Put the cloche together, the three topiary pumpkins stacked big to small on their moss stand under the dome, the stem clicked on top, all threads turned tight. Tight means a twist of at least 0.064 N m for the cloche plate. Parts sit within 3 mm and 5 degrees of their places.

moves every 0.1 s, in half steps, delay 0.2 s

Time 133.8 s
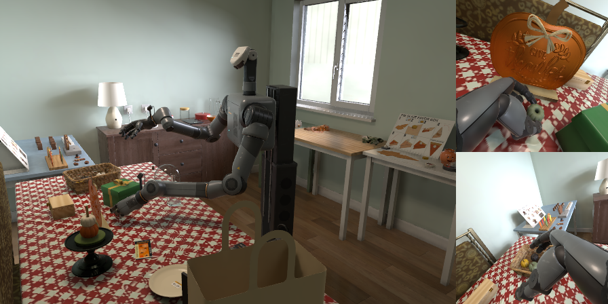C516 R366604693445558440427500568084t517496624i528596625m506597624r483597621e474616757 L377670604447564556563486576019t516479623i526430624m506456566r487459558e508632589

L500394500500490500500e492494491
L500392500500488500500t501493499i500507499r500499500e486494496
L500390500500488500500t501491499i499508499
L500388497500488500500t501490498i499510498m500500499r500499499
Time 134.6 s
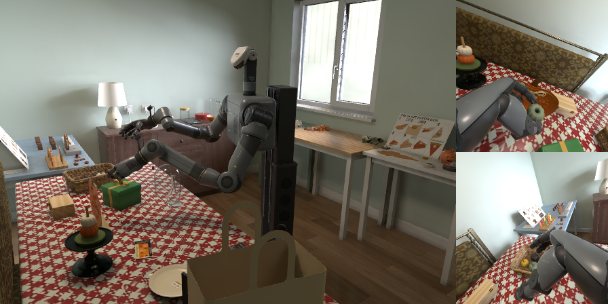C516 R366604693445558440427500568084t517496624i528596625m506597624r483597621e474616757 L377626602438563547550486585020t516479623i526430625m506455564r486457557e502630588

L506472398500486500500t502493499i500505499
L509490391500488500500t502495499i500504499
L511498392500488500500m500500501r500501501e515492462
L510500393500486500500m500500502e513490463
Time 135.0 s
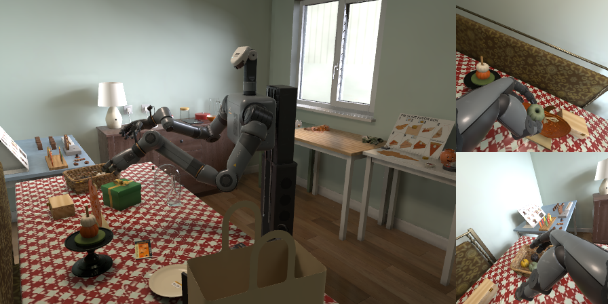C516 R366604693445558440427500568084t517496624i528596625m506597624r483597621e474616757 L379615583433563540540485590020t517479623i526429625m506455564r486457557e500627582

L509498391500486500500e510488468
L509498391498488501500e508488470
L510498390498488501500e508486470
L511500392500488500500e504484471
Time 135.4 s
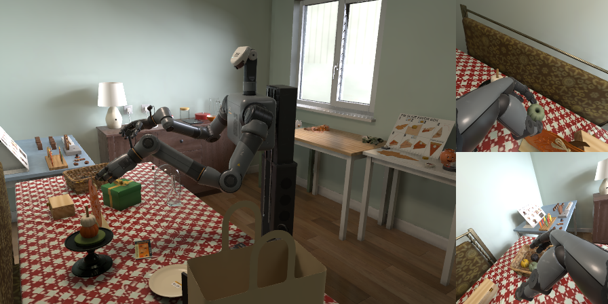C516 R366604693445558440427500568084t517496624i528596625m506597624r483597621e474616757 L381615558430563533532485594021t517479623i526429624m506455565r487458558e502624575

L510498390500486500500e501482470
L510500390500486500500
L510500393500488500500r500500501
L509498404498488501500
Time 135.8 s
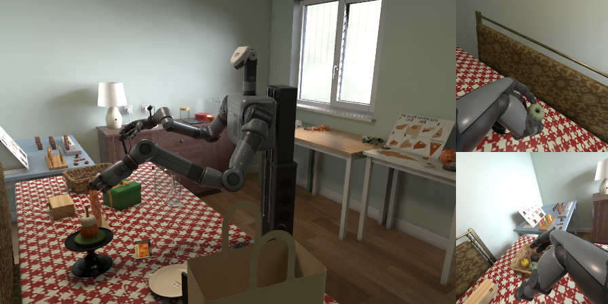C516 R366604693445558440427500568084t517496624i528596625m506597624r483597621e474616757 L383615534427563527523485596021t517479623i526429624m506455566r487458558e503621568

L508498416498490501500t500493499i499507499m500500499r500499500
L506500438499492498500t500491499i499508499r500500499
L504498458500494500500t501495499i500505499
L502498480
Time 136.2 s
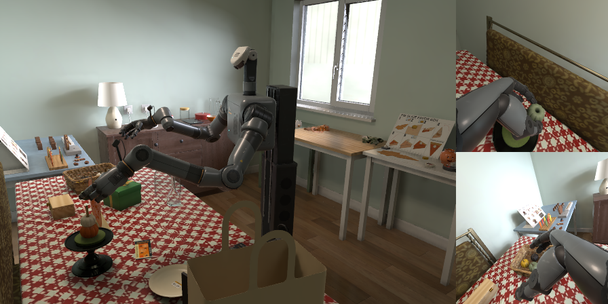C516 R366604693445558440427500568084t517496624i528596625m506597624r483597621e474616757 L385614514425563521516485598020t517479623i526429625m506455565r487457558e502616563

hold
Lm500500501r500500501
hold
hold
hold
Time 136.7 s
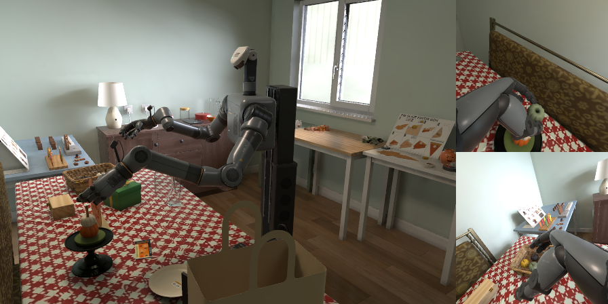C516 R366604693445558440427500568084t517496624i528596625m506597624r483597621e474616757 L385614510424562520514486598021t517480623i526429624m506455565r487458558e501615562

L504512502502498499500
L507522505
L505522503
L503514500
L501512502
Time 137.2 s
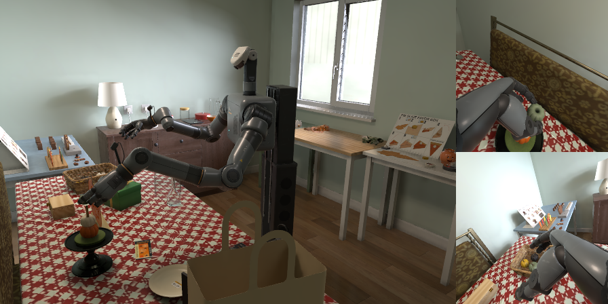C516 R366604693445558440427500568084t517496624i528596625m506597624r483597621e474616757 L386617511425563520513485598021t517480623i526429624m506455566r487458558e502616562

L501514502e506500498
L500518500
L500520500
L500526500
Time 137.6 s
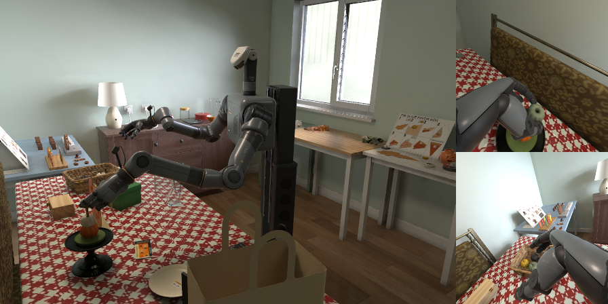C516 R366604693445558440427500568084t517496624i528596625m506597624r483597621e474616757 L386620511425563520513485598021t517480623i526429624m506455566r487458558e503617563

L500528500
L499526498
L499518498
L499508498
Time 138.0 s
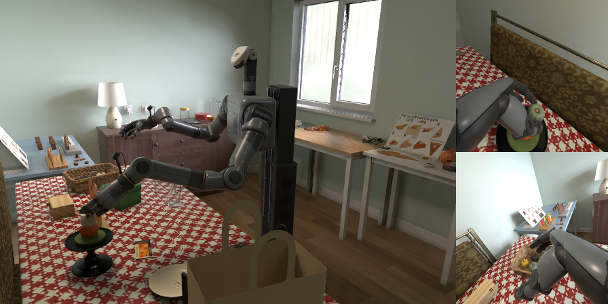C516 R366604693445558440427500568084t517496624i528596625m506597624r483597621e474615757 L386625511425563520513485598021t517480623i526429624m506455566r487458558e504618564

L500502500
hold
L500500500
Lt501496500i500503500
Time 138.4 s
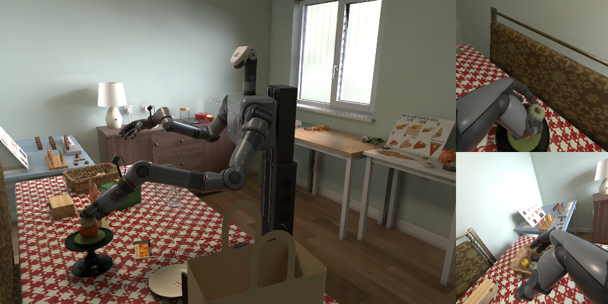C516 R366604693445558440427500568084t517496624i528596625m506597624r483597621e474615757 L385628510425563520513485598021t517480623i526429624m506455566r487458558e504618564

Lt500499500i500501500
Lt500501500i500499500
Lt500501500i500499500
Lt500502500i500498500
Lt500503500i500498500
Lt500504500i500496500
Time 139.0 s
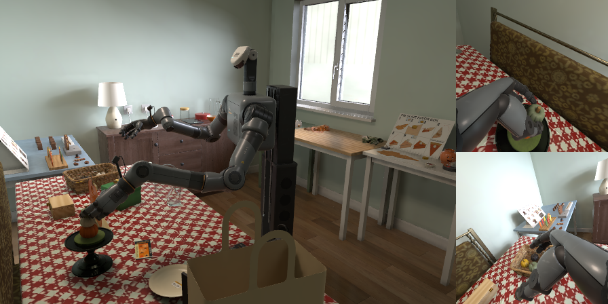C516 R366604693445558440427500568084t517496624i528596625m506597624r483597621e474615757 L385628510425563520513485598023t517481623i526428625m506455566r487458558e504618564

Li500496500m500501503r500501503
Lm500500505r500501505
Li500498500m500501507r500501505
Lm500500506r500501505
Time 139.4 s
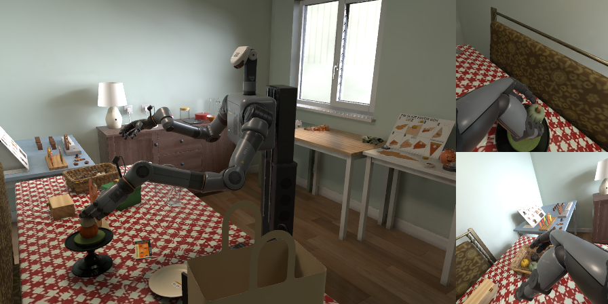C516 R366604693445558440427500568084t517496624i528596625m506597624r483597621e474615757 L385628510425563520513485598028t517484623i526424625m506455566r487458559e504618564

Li500499500
Lm500500502r500501503
hold
Lm500500501r500500501
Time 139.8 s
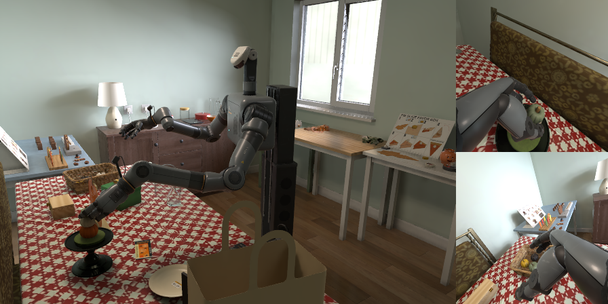C516 R366604693445558440427500568084t517496624i528596625m506597624r483597621e474615757 L385628510425563520513485598029t517485623i526422625m506456574r487460566e504618564

hold
Rt500499500i500502500m500494500r500499500
Rt500496500i500505500m500474493r502482498
Rt500493499i500507499m500453472r504454482
Rt501492499i501506499m500455456r504447457
Rm500473462r502464450
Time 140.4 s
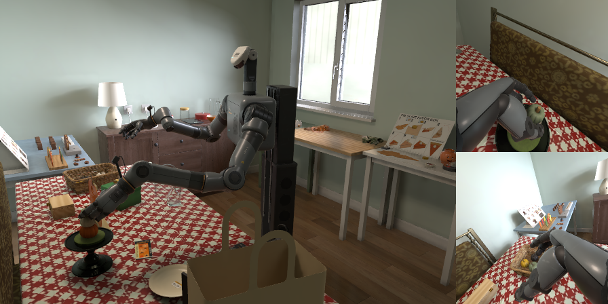C516 R366604693445558440427500568080t516494624i528600625m506581621r484587621e474615757 L385628510425563520513485598029t517485623i526422625m506456575r487460567e504618564

Rt500497499r501486467
Rm500498493
Rm500500495r500500494
R500502503t500502501i500498501m500500496 L503498500
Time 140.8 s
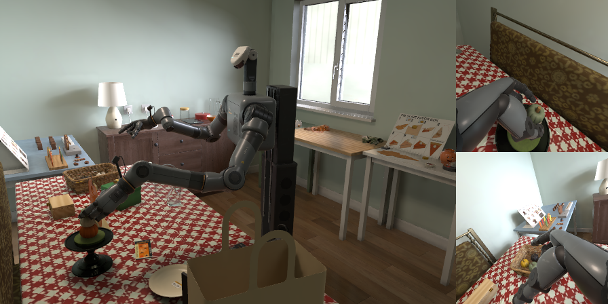C516 R366604693445558440427500568070t517488622i529605624m506544580r487541573e474615757 L385628510425563520513485598029t517485623i526422625m506456575r487460567e504618564

R506512516499504498500t500508502i499492501 L517488496
R511524535497508497500t500511502i499489501r500500499 L534478490
R518536556496512495500t500511501i499488500 L545472494
R522546570496516495500t500512500i499489500 L551468502500504500500
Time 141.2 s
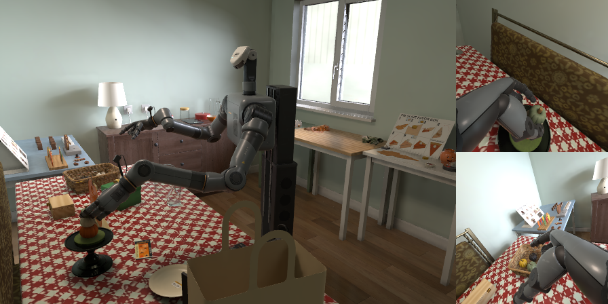C516 R367606696444558441428501570063t517492623i528599625m506544575r487541567e475616758 L388626510425563520513485598029t517485623i526422625m506456575r487460567e505619564

R523552577493518495500t500510500i499489500e562510518 L556470521497514500500
R524558582493518495500t500511500i499488500e565508519 L560470541494524502500
R525560583495518494500t500512500i499489500e563508513 L566470554494530502500e581510488
R525558583495520494500t500510500i499488500e560508507 L568468560494532502500e583504488
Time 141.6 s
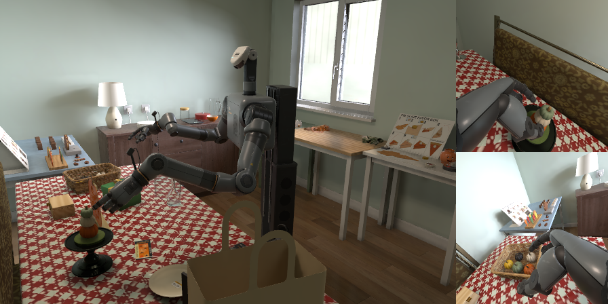C516 R371616711439558446437507577043t517505624i527585625m506544575r487540567e487618761 L399620513426563524520487597029t517485623i526422625m506456575r487460567e514621562

R525558583495520494500t500509500i500495500e555506504 L568470563494534502500
R524560585494520492500t500507500i500494500e551504502 L568470563494534502500
R522560586494520492500t500499499i500495499e548504499 L568470563494534502500
R524558585495520494500t501511498i499482496m500500498r500500498e544502497 L568468563494534502500
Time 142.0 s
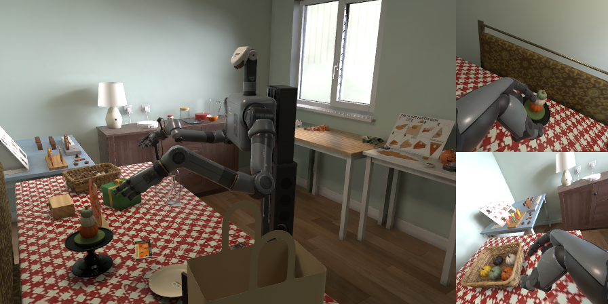C516 R376629730435559452450513585025t517517624i526574625m506544575r487540567e500620763 L414613526432563537542492590029t517485623i526422625m506456575r487460567e532623560

R525558583495520494500t500502500i500499500m500500499r500499500e539502496 L568470563494534502500
R524556582495518494500t500509499i499494499r500500499 L564470561494534502500
R522558583495520494500t499498501i501509502m500500501r500500501 L557474556494530502500
R522560583495520494500 L550478547497526503500
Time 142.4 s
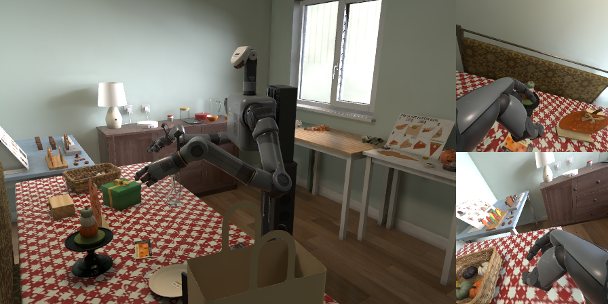C516 R381642749431560459463520591014t518523623i525564624m506544574r487540566e510620763 L429607541442565549563498578029t517485623i526422625m506456575r487460567e548621560

R522558583495520494500e517500499 L538482536498520501500
R522556583494520492500t500499500 L525488524498514501500
R521552576495518494500 L512494511
R519546567498516494500 L503498503
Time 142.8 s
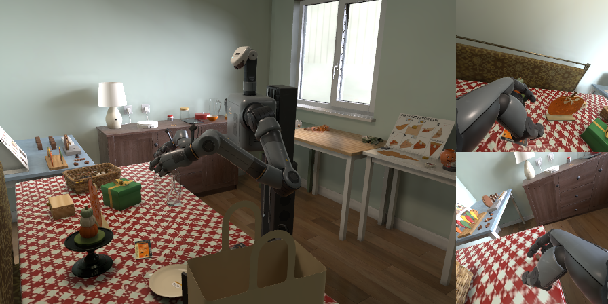C516 R386655768429562467478525594019t517522624i526570625m506544575r487540567e516621762 L439602551450566556575501566029t517485623i526422625m506456575r487460567e557619562

R514536551498512494500
R510522534497508497500
R506512516
hold
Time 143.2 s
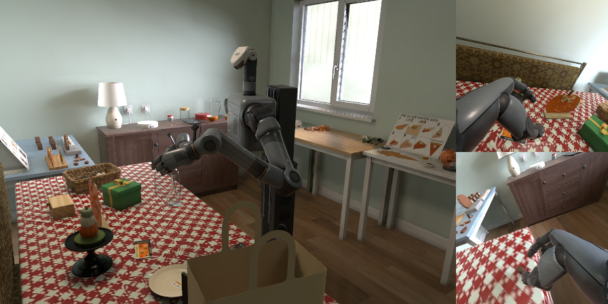C516 R390664781428564472489529595018t517522624i526571625m506544575r487540567e516621761 L440602552451566557576501565029t517485623i526422625m506456575r487460567e558619562

hold
hold
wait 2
R486512496
R475526492e472508492
